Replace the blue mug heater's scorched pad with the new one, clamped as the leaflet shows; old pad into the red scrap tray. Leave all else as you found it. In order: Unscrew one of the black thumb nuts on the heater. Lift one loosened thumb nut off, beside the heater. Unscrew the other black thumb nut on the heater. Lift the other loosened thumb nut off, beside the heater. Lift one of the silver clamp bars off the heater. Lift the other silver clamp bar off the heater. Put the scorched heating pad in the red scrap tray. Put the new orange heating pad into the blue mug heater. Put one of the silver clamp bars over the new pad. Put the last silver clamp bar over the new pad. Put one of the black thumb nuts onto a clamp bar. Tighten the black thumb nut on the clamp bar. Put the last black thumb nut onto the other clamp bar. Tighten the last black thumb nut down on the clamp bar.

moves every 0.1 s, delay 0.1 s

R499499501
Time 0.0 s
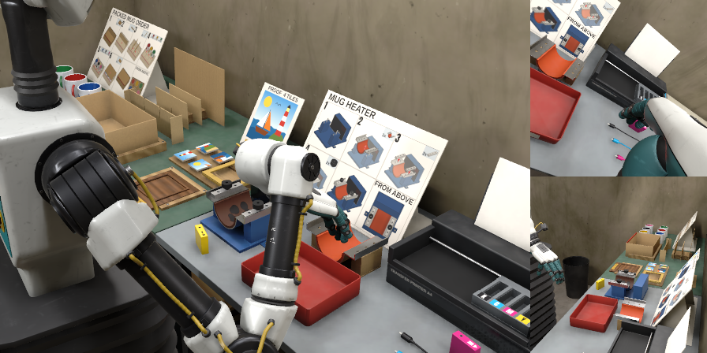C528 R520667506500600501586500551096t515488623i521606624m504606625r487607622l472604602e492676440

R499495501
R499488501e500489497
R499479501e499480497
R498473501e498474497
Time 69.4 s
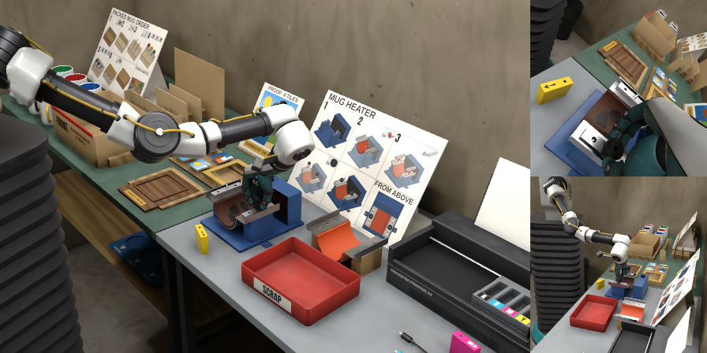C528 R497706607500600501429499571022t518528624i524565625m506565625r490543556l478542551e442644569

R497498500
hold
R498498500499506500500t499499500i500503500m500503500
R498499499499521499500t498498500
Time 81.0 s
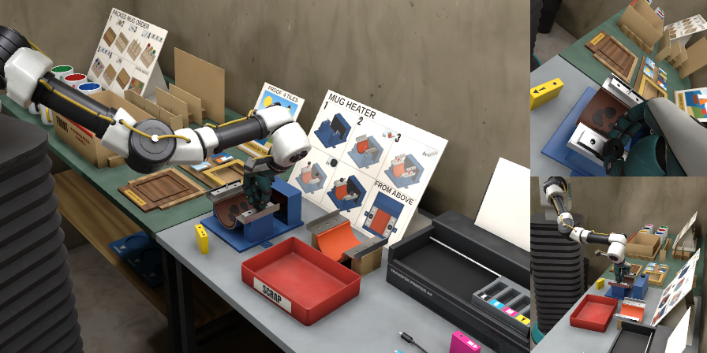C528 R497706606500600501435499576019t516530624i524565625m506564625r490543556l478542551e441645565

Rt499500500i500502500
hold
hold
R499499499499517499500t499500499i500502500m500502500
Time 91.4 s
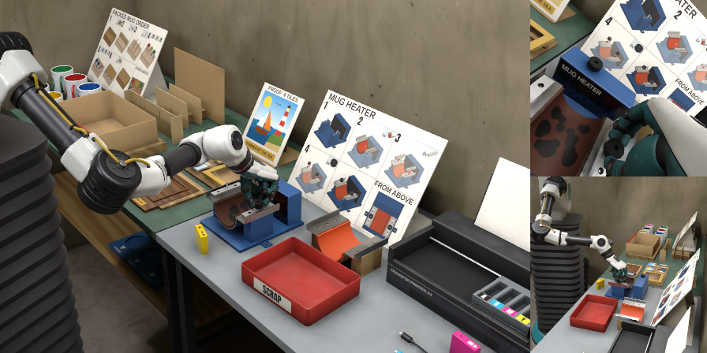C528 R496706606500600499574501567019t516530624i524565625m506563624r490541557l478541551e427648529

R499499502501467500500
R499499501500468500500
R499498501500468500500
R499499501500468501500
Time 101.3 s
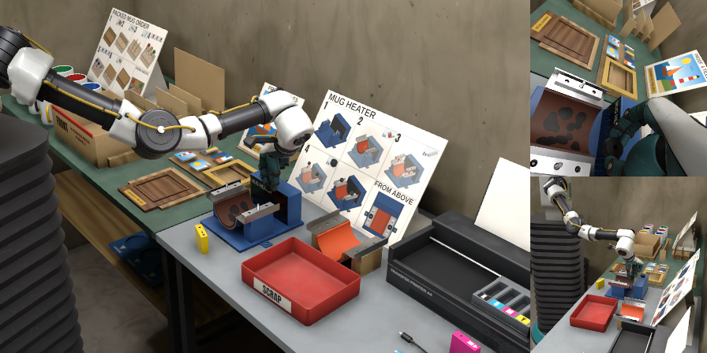C528 R505701621499600500468500595019t515531624i524566625m506564625r490543556l478542550e442644572

R512498523501519499500t502519494i498487496m499492497
R511501520500518499500t503519494
R507505513500516499500
R502509506500513499500
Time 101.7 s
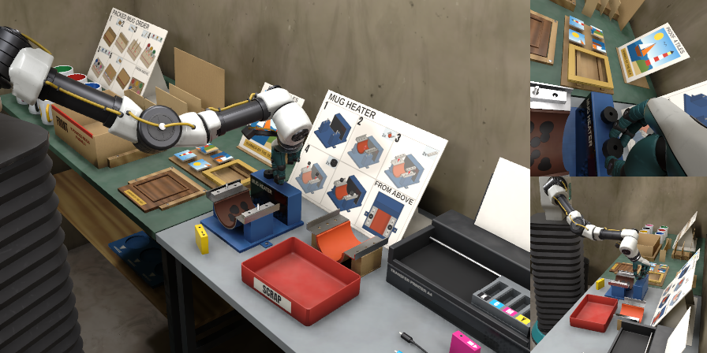C528 R511702630500600500494500600018t515531624i523566625m506563624r490543556l478542550e441644578

R499506501
R498501500500503500500t502513496i499490497m501496499
Rt502514496
R498499500500500500500t502513496
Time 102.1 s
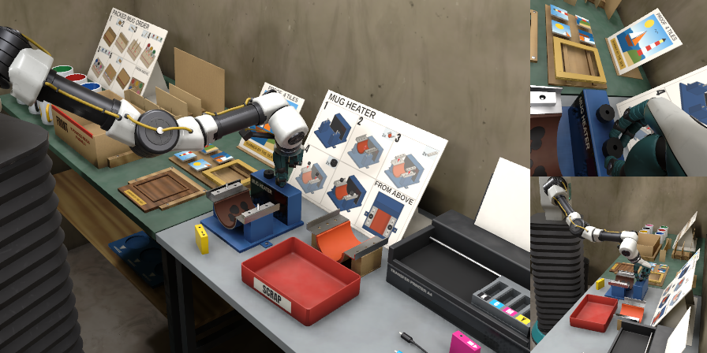C528 R511704631500600500503500600019t515531624i524566625m506563624r490543556l478542550e440646578

Rt502515496
Rt503517495i498489497m499494498
R497499499t501509498i499494499m500497499
Rt500500499i500501500m501500500
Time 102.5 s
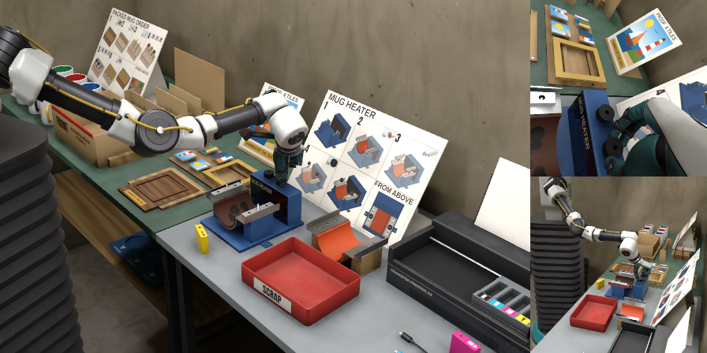C528 R511704631500600500503500600019t515530624i524565625m506563625r490543556l478542550e440646578

Rt500498500i500502500m501503500
Rt500496500i500504500m500504500
Ri500504500m500504500
Ri500502500
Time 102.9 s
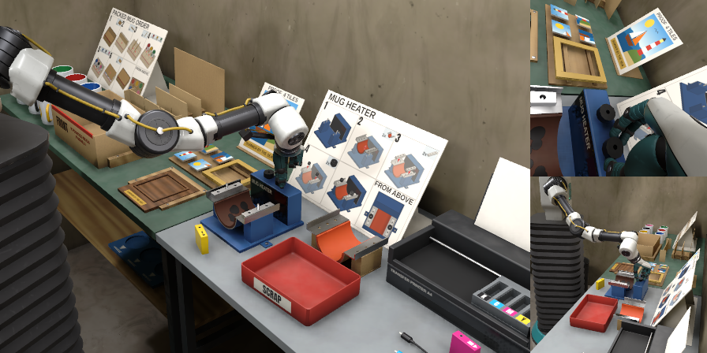C528 R511704631500600500503500600025t515527624i524569625m507566625r490543556l478542550e440646578

Rt500498500m500503500r500498503l501498504
Rt500498500r500499503l501497504
Rr500498506l500499504
Rr500499503l500499502
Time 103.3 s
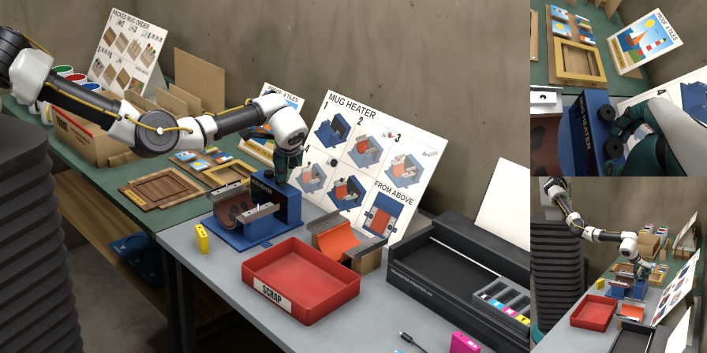C528 R511704631500600500503500600030t515525624i524570625m507569625r490542559l478540554e440647578

Rr500500502l500500502
Rr500500502
Rl501500502
R498496500500501499500t501494500i500506500m500506500r500500502
R498489499500507499500r500500502l501500502
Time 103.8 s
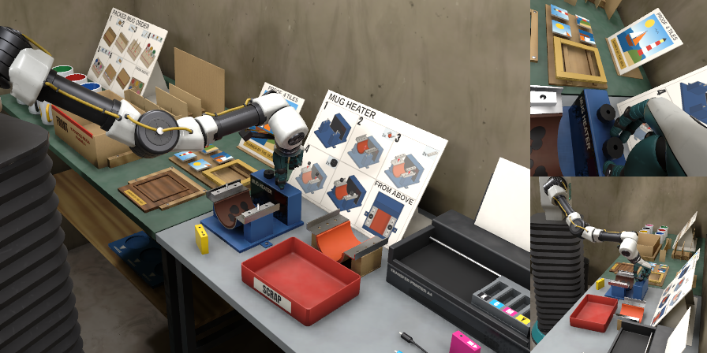C528 R511704631500600500503500600031t515524624i524570625m507570625r490541563l478539557e440647578

R498481497500514500500t500494500i500506500m500506500r500500502
R494482492500517500500t500495500i500504500m499504500l500500502
R490489487500518500500t500494500i500505500m499505500r500499501
R487496482500518500500r500499501
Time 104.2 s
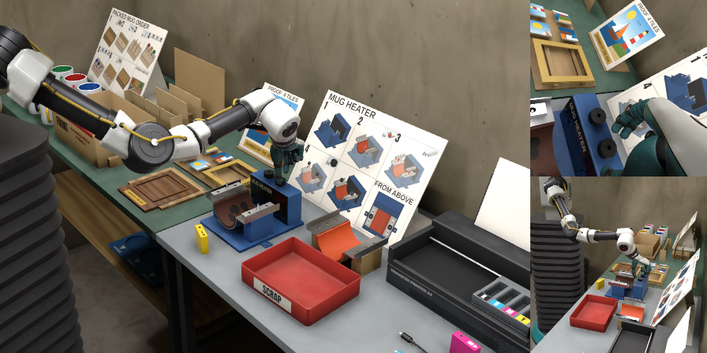C528 R510699629500600500521500598045t515517624i524577625m506577625r490541565l479539559e438650569

R486499479500518500500t500495500i500504500m500505500
R485500478500518500500i500503500
R485500479500518500500t500496500i500504500m500504500
R485500479500517500500
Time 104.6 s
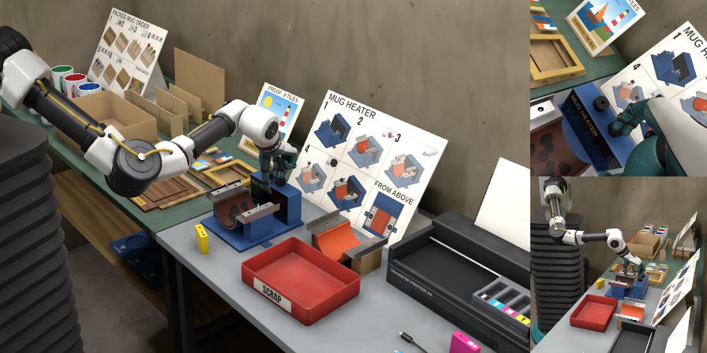C528 R505699621500600499546500589056t515511624i524582625m506582625r490540566l478539559e434652550

R486501479501517500500t500495500i500505500m500504500
R486501479501518501500
R486501480500518501500t500495500i500504500m500505500
R486500480500518500500
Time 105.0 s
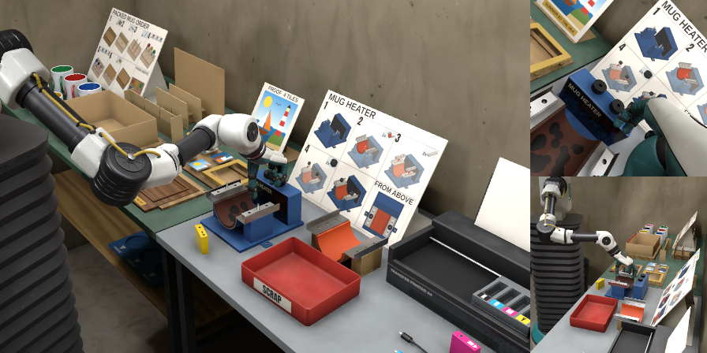C528 R500700612500600500566500575065t515507624i524587625m506586625r490540566l478539559e431647534

R487500483500516500500
R491500489500510500500
hold
hold
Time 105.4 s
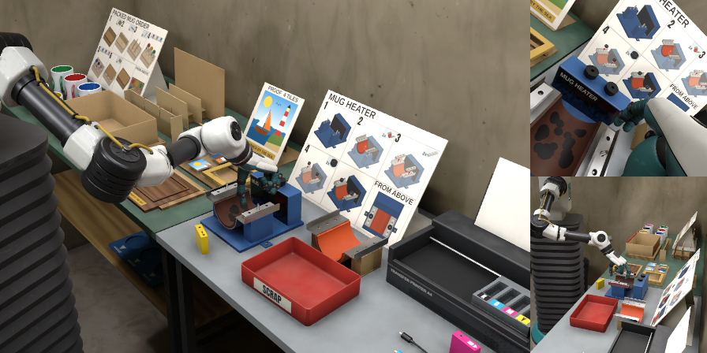C528 R496700606500600500578499562070t515504624i524589625m506589625r490540566l478539559e430640525

hold
hold
hold
R500498502
hold
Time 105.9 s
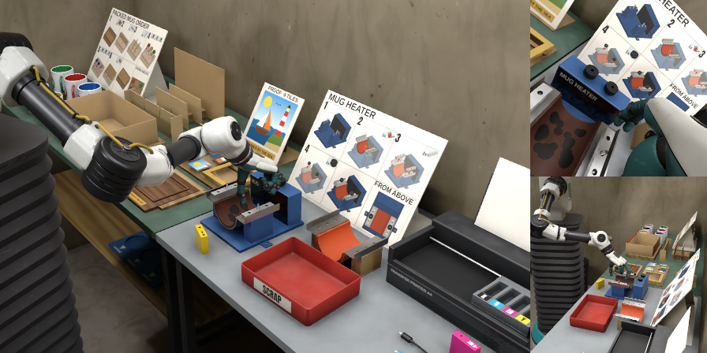C528 R496701606500600500578500562070t515504624i524589625m506590625r490540566l478539559e430639525

hold
hold
hold
Rt500498501i498503501m500494499
Rt500493501i496509501m499475491
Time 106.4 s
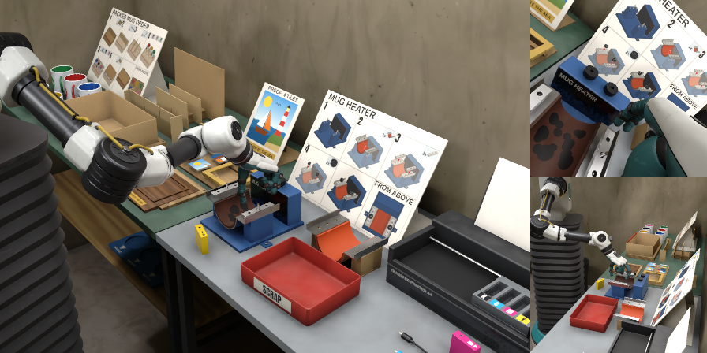C528 R496700606500600500578500562070t515504624i524589625m506589625r490540566l478539559e430640526

Rt500488500i493513499m499461473
Rt500487498i493512497m500463458
Rt500491498i495508498m501479465
hold
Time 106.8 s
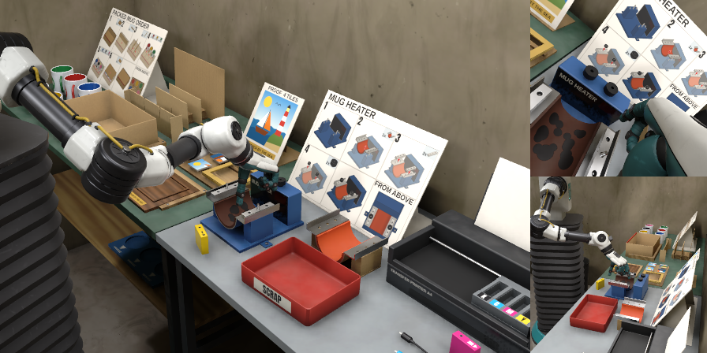C528 R496700606500600500578500562069t515491624i516603624m505547590r490540566l478539559e430640526

Rm501498493
Rm500499494
Rm500500495
hold
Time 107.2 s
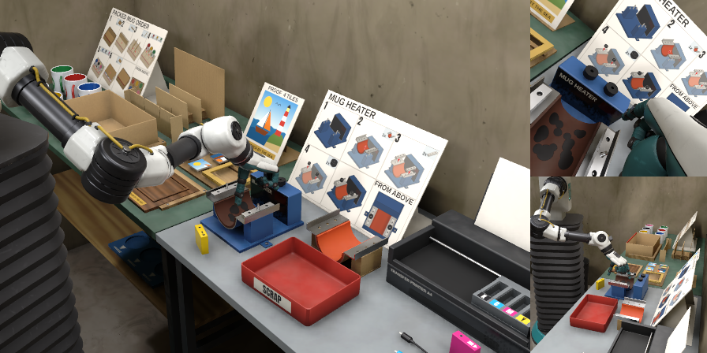C528 R496700606500600500578500562071t515488623i515606624m506543576r490540566l478539559e430640526

hold
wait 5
R500510500
R500520500
R499526501
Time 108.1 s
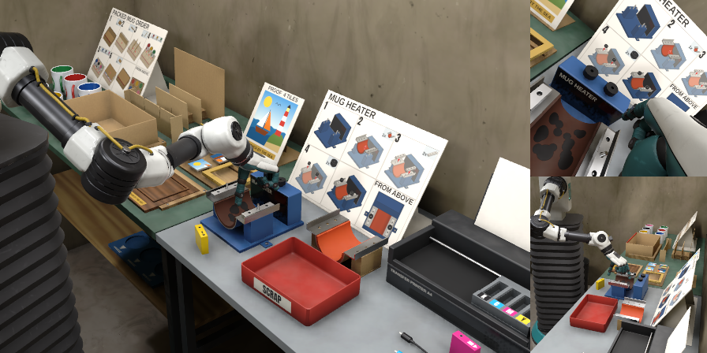C528 R496702606500600500578500562071t515488623i515606624m506544574r490540566l478539559e430642526

R499521502
R499512501
hold
hold
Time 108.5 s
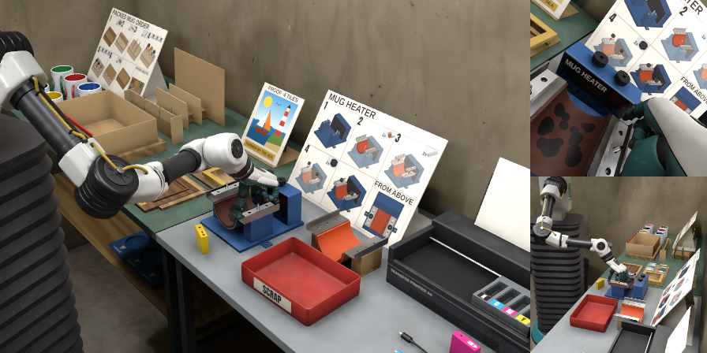C528 R496711607500600500578500562071t515488623i515606624m506544575r490540566l478539559e424652531

Rt500510502i500490502
R499498501i500489502
Rt500508501
Rt500501500i500499500
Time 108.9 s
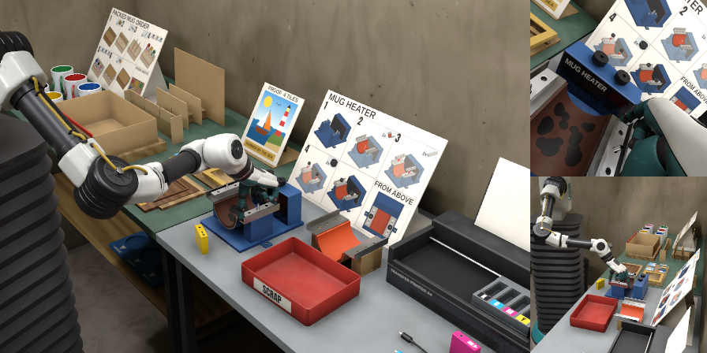C528 R496711606500600500578500562060t515495624i515598625m506544575r490540566l478539559e424652531

Rt500509502i500491502m500500499r500500499l501500499
Rt501518502i501481502m500500497r500500497l501500497
Rt501526502i501474502
Ri501475501m500500497r500500497
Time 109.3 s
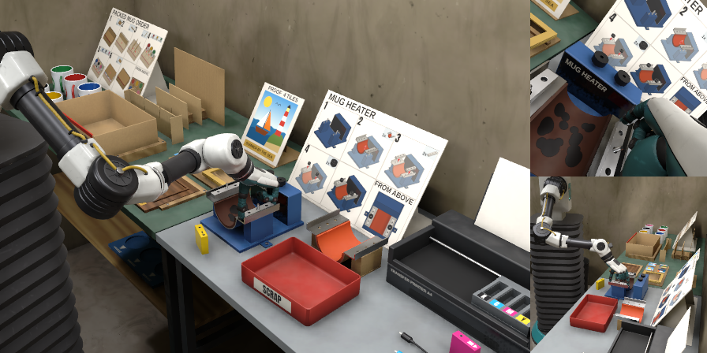C528 R496711607500600500578500562059t515496625i515596626m506544573r490540564l479539558e424652531

Rm500500497r500500497l501500498
Rm500500497l501500498
Rm500500497r500500497l500500498
Rm500500497r500501497l500500498
hold
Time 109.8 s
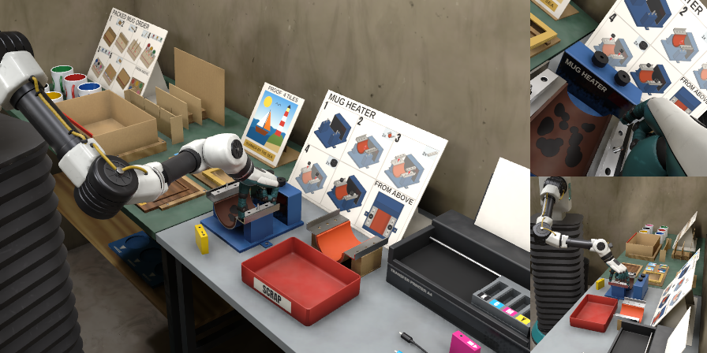C528 R496710607500600500578500562058t515497625i515596626m506544568r490540560l479539554e424652531

R499496500m500500497r500501498l500501498
R499491500
R499483501m500500497r500501498l500501498
R500478502
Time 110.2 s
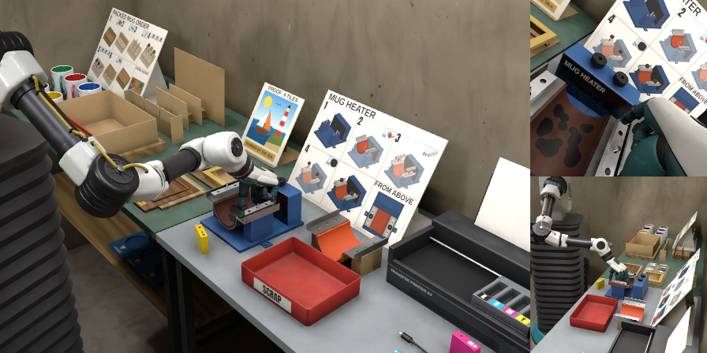C528 R496709606500600500578500562058t515497625i515596626m506544565r490541558l479540552e425651530

R502477503
R510482510m500501499r499501499l500501499
R522490520
R531496528
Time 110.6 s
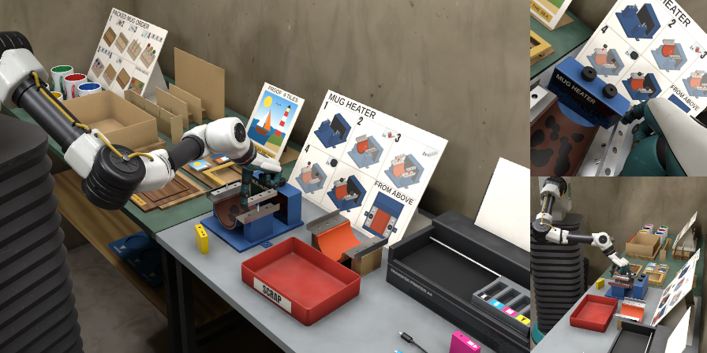C528 R499701609500600500578500562058t515497625i515596626m506544563r490542556l478541551e429646529

R535499534
R533500533
R527501527
R517504517
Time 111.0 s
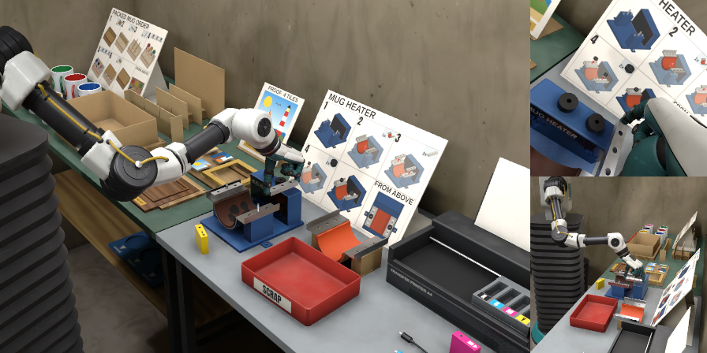C528 R513701621499600500578500562059t515497625i515596626m506545563r490542556l478542551e430658554

R508508508
R502509502
R499505500
hold
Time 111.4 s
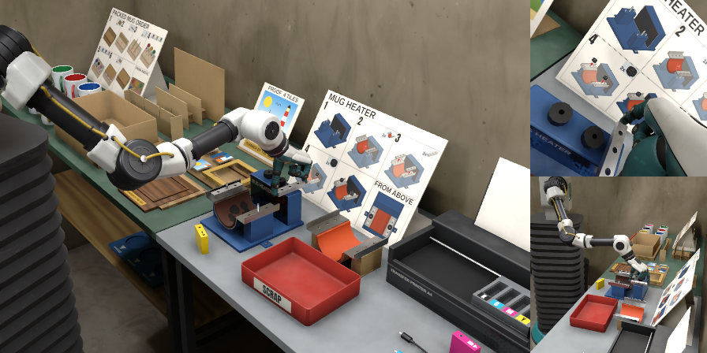C528 R517705625500600500578500562059t515496625i515596626m506545563r490542556l478542551e431659565

hold
Rt500514501i501487501
R499498500t500501500i500499500
Rt500498500i500502500
Rt500496500i500504500
Rt500494499i500507499m500499502r500499502l500499501
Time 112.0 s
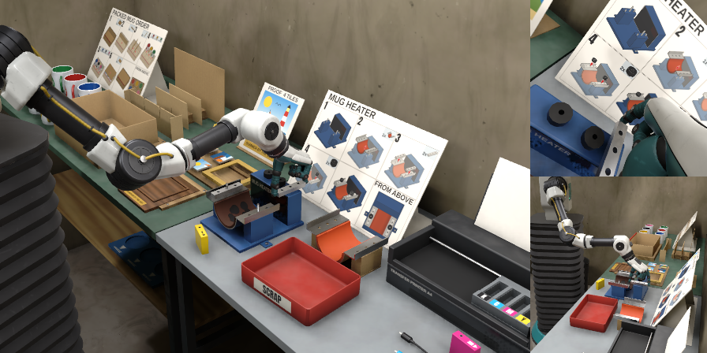C528 R517705625500600500578500562063t515494624i515598625m506545563r490542556l478542551e430659566

Rt500495498i500507498m500499506r500499504l500499504
Rm500499508l501498506
Rt500498499m500499507r500499506
Rm500500505l501500502
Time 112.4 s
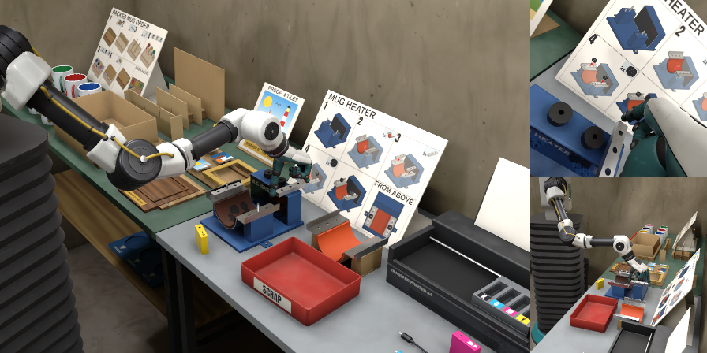C528 R517705625500600500578500562070t515489623i515603624m506543569r490541560l478540555e430659566

Rm500500504r500499505l500500502
Rr500500502
Rr500500502l500500502
hold
Rl501500501
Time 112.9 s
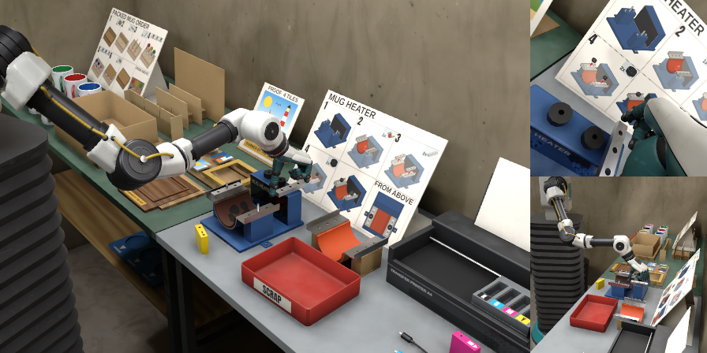C528 R517705625500600500578500562070t515488623i515603625m506543574r490540566l478540559e430659566

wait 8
R499497500
hold
hold
hold
hold
hold
R498498499
hold
hold
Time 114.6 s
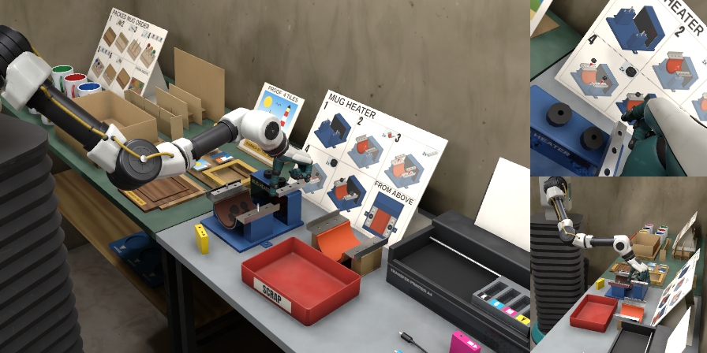C528 R517705625500600500578500562071t515488623i515604624m506543574r490540566l479540559e431659566

hold
hold
R494485500
R487475502
R470479505500500500500
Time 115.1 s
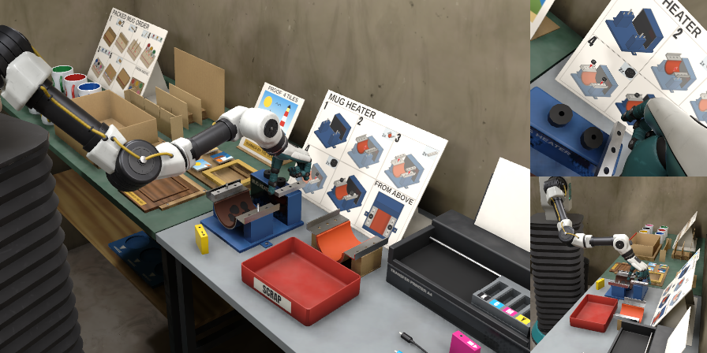C528 R516701625500600500578500562071t515488623i515604624m506543574r490540566l479540559e431659564

R454493508
R444500510
R444500510
R444501511
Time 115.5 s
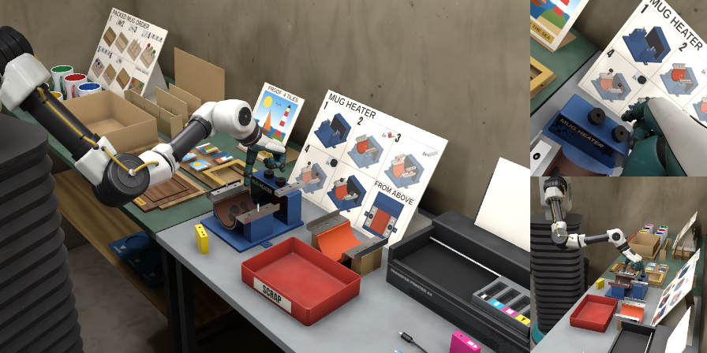C528 R498699628501600500578500562071t515488623i515604624m506543574r490540566l479540559e425662556

R447502510
R455505509
R468508506
R482514504
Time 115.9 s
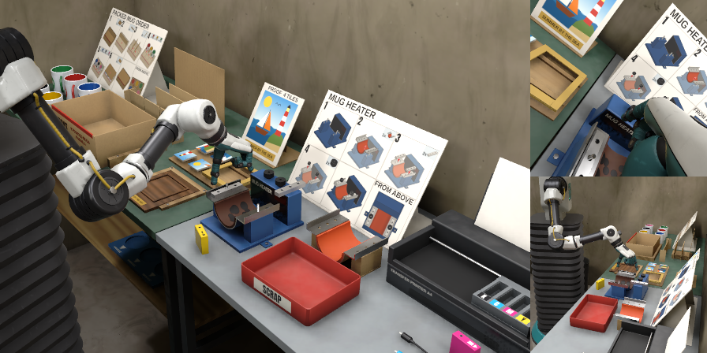C528 R479700632501600500579499562071t515488623i515604624m506543574r490540566l479540559e414670553

R492519502
R498521501
R499519501
R500511501
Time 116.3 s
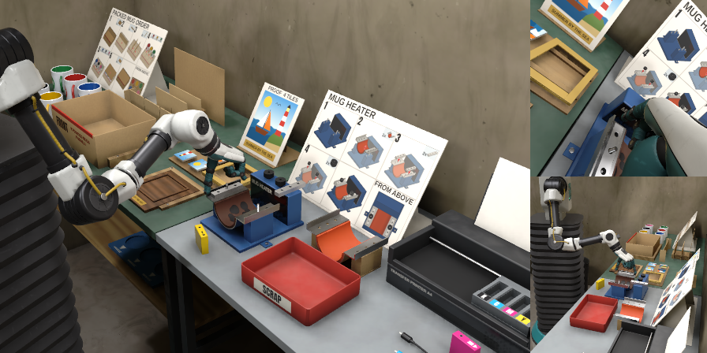C528 R476708632500600500578500562071t515488623i515604624m506543574r490540566l479540559e408674555

hold
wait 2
Rt500511502i500488501
hold
Ri500494500
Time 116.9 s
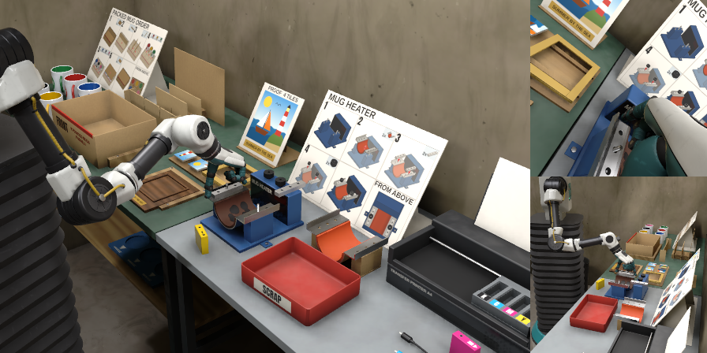C528 R476710632500600500578500562068t515490623i515602625m506543574r490540566l479540559e407675556

Rt500502500i500499500
Rt500511502i500490502m500500499r500500499
Rt501519502i501479502m500500497r500500497l500500497
Rt501526501i501473501
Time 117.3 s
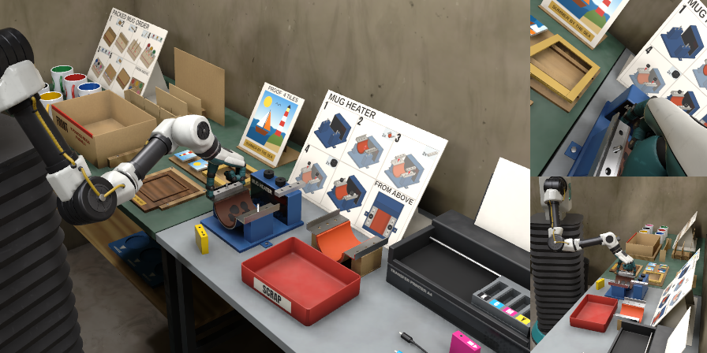C528 R476710632500600500578500562060t515496624i515597625m506543574r490540566l479540559e407675556

Rm500500497r500500497
Rt501526501m500500497r500500497l501501498
Rm500500497l501501498
Rm500500497r500500497l501501498
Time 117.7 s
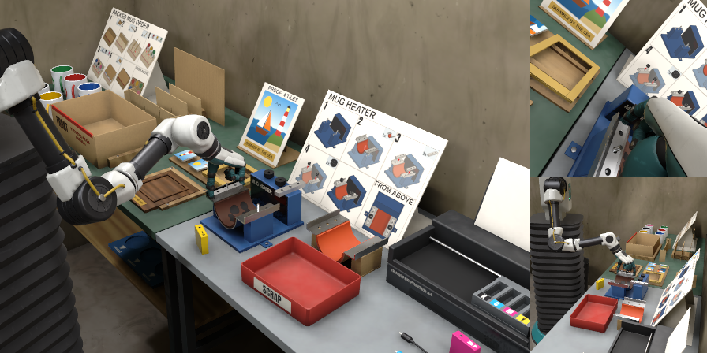C528 R476710632500600500578500562058t515497625i515596625m506543570r490540561l479540555e407675556

hold
Rt500525501m500500497r500501497l500500498
hold
Ri501474501m500500497r500501498l500500498
hold
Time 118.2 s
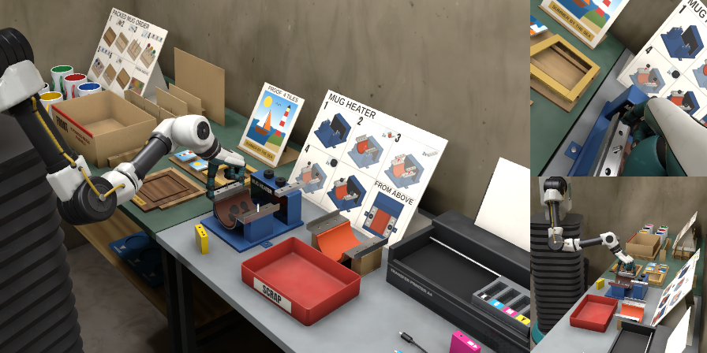C528 R476710632500600500578500562058t515497624i515596625m506543565r490541558l479541552e407675556

R499499501m500501498r500501499l500501499
hold
hold
Rm500501499r500501499
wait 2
R499497500
R499495500
R499487500
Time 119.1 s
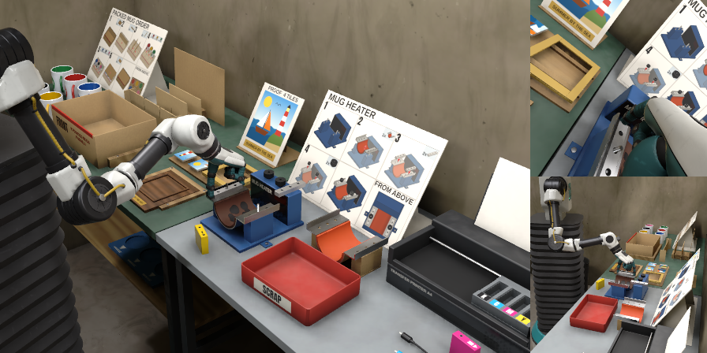C528 R476710632500600500578500562059t514497624i515596626m506545563r490542556l478542551e407675556

R499480501
R502477502
R506478505
R518486513
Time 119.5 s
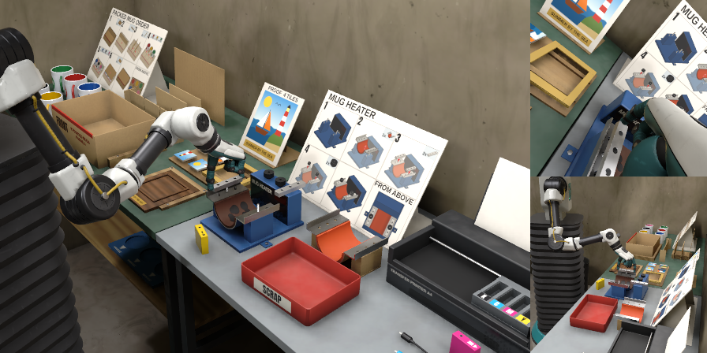C528 R476704633500600500578500562059t514497624i515595626m506545563r490542556l478542551e409673555

R530494522
R538498529
R538499530
R532500525
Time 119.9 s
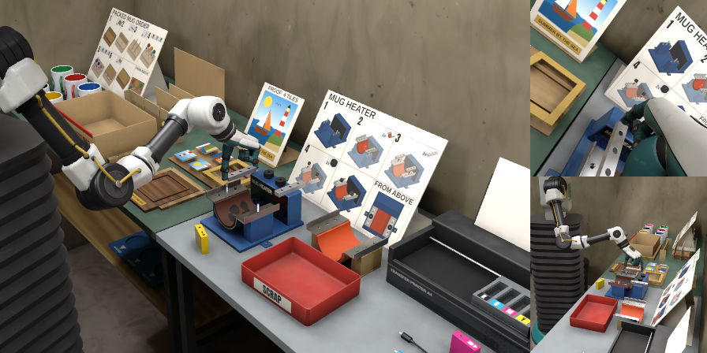C528 R487701640500600500578500562059t514497624i515595626m506545563r490542556l478542551e415671568

R524503518
R513507509
R504509503
R500506500
